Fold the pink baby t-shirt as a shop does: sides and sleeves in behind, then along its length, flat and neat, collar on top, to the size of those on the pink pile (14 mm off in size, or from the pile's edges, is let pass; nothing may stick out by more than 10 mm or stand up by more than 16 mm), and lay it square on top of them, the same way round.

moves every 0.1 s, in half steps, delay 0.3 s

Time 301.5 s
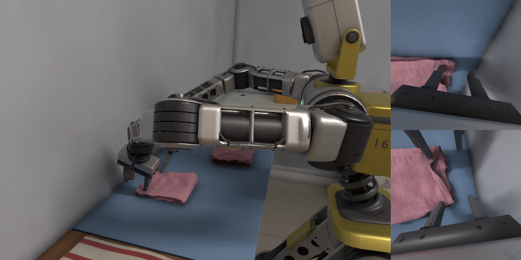C519 R464617481464591478409471530056e542544530 L455617454484591539409471529056e493542372

R490502503 L490504503
R492502502500500500494 L490502503500500500494
R492502502 L492502502
R493502504 L495500503
R495498503 L495498503
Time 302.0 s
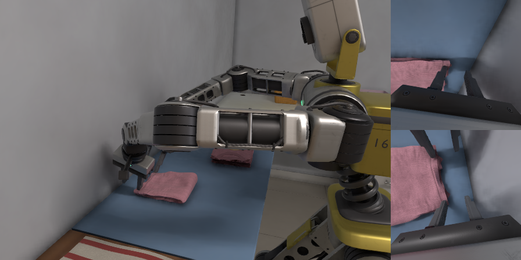C519 R461618482464591478409471529036e540546528 L452618455484591538409471529036e493544374

R496494502500500500497 L496496500500500500497
R496492500 L497494499
R496492502 L497490499
R498492501 L496490502
R498492501 L496494502
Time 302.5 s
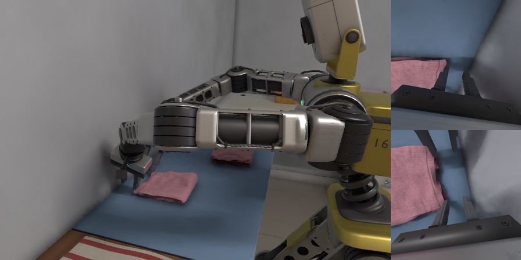C519 R459618483464591478409471529033e540546527 L451618456484591538409471530033e493544375

L498496501
R500498500 L500496500
hold
hold
hold
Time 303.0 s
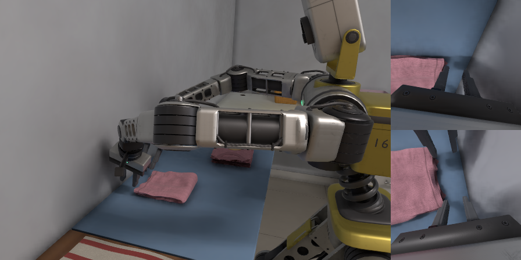C519 R459616483464591478409471529033e540546527 L450616456484591538409471530033e493543375

R501500502502500499500 L501500497
R504498503 L501500493497500499500
R507498505500500496500 L501500488496498497500
R512498507501502493500 L504500485496498496500
R515498508502502490500 L505500479495500494500
R517498507502500490503 L508498476492500493503
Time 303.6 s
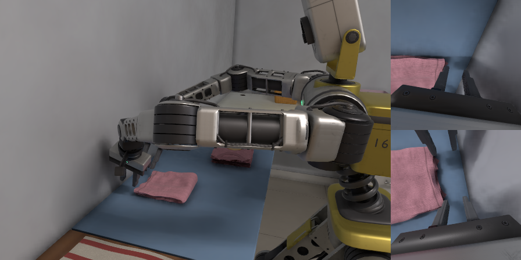C519 R460616484465591479409472529033e540545528 L450616455484592537409472529033e493543375

R518498509503500487500 L510498475491498491500
R521500510503502487500 L510500475490498489500
R521500507502502486500 L513500476490498489500
R523500506504502485500 L514500480488498490500
R526502503502500486500 L518502482488500490500
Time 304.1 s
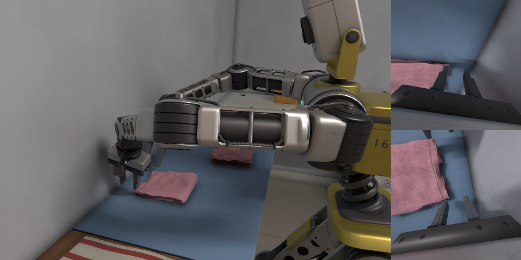C519 R464615486474595481407481530036e540544528 L452615448491595530406481530036e493542373

R528506502502500486500 L521506483490500489500
R528510502500500487500 L522510485493500490500
R526514498500500487500e498496496 L522514487493500490500
R519516497500500487500e495502494 L517516489493500490500e501502506
R513516498499500489500e494506492 L513518494494500492500e499502512
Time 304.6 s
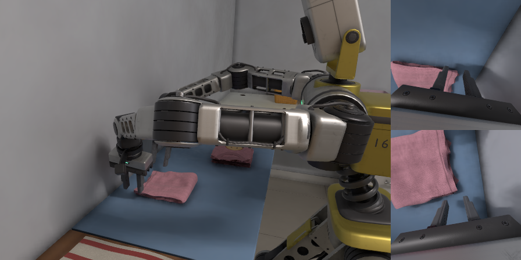C519 R471616487487598483405493530036e540543528 L457616443499598522405493531036e493541373

R508518498e496510496 L505516497497500495500
R504518500 L504518500
R502516499 L502516499
R500514500 L502514499
R500510500 L500510500
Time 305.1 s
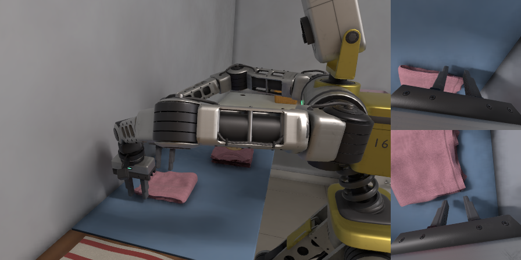C519 R475621486494598482405500530036e540545527 L460621442505598518405500531036e493543374

R500506500502500499500 L500506500
hold
L501502502
R499500498 L502500504
L501500506
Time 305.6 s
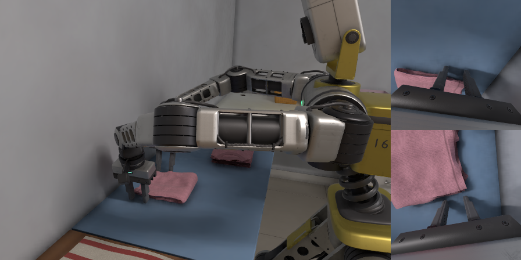C519 R475623486494598483405500530036e539546526 L460623442505598518405500531036e493544374

R500500496 L502500508
L504500507
R498500496 L504500509
R498500496 L503500510
L503500510
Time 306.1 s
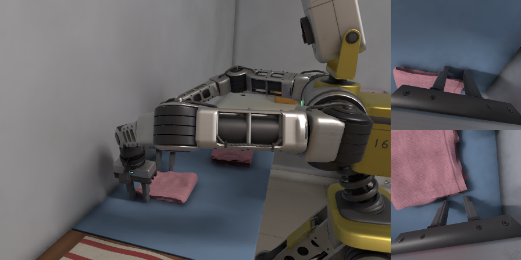C519 R475623486494598483405500530036e539546526 L461623443505598518405500531036e493544375

R499500498 L502500508
R498500496 L502500508
L503500505
L502500504
hold
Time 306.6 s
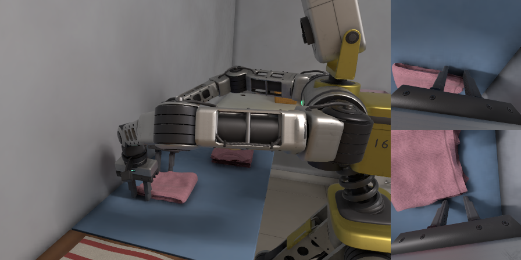C519 R474623485494598483405500530036e538546525 L462623446505598518405500531036e493544377

hold
R501500502 L499500498
R503500505 L499500494
R504498507 L500498491
R505494506 L501494493
R506492504 L502492495
